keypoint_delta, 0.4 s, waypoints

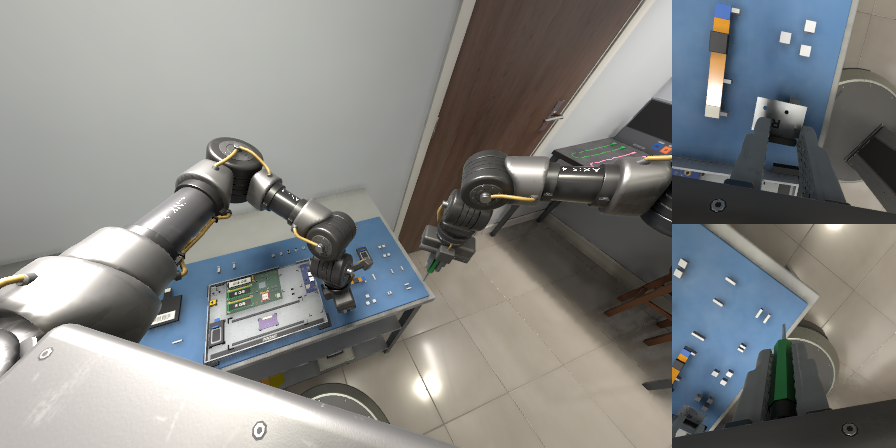R 264 526 325, 0 100 0, 92 0 -39, 16. L 26 625 268, 17 98 5, 27 0 -96, 25. Base. Head 14 48. Camera 693, 0 74 67, 100 0 0

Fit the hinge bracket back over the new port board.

R499500500515500494487500506 L460493547486500507516501461 B500500500 E499500
